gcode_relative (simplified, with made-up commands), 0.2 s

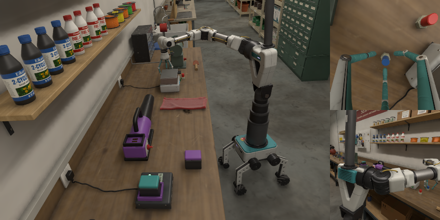R 643 -494 39, 0 -1 -100, 26 96 -1, 63, tips 0 -38 199, 33 19 199, -33 19 199. Base. Camera 926 1407 861, -10 -84 -53, -98 18 -10

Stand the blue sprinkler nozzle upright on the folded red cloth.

G91 G1 X0.2 Y-0.5 Z-0.2 A0.0 B0.0 C0.0 S62.0
M100 (thumb) 0.0 2.1 0.1
